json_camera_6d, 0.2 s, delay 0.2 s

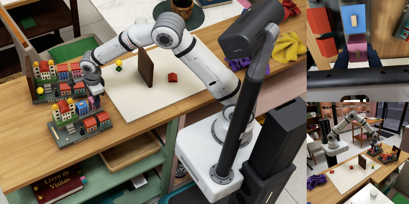R -248 -8 1749, -4 64 77, -51 -67 54, 35. Base. Camera 1437, 5 -64 -76
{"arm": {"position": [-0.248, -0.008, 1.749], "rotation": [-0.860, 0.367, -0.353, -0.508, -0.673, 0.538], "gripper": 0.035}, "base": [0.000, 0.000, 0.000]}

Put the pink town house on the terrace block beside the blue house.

{"arm": {"position": [-0.247, -0.003, 1.755], "rotation": [-0.860, 0.361, -0.360, -0.508, -0.672, 0.539], "gripper": 0.000}, "base": [0.000, 0.000, 0.000]}
